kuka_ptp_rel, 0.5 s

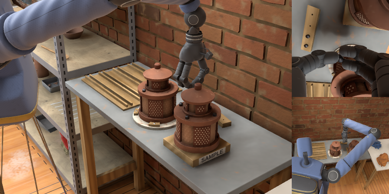R joints 123 37 -123 104 -73 23 -53, 759 -247 168, -3 -2 -100, -90 -44 3, 2, tips 0 -15 159, 15 7 158, -15 14 161. Torso joints 605. Base. Camera 331 -1576 826, 16 88 -45, 98 -20 -3

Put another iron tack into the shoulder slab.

PTP_REL {A1 1.26, A2 2.69, A3 -0.03, A4 7.94, A5 0.64, A6 -1.90, A7 -2.71}
GRIP(0.0)
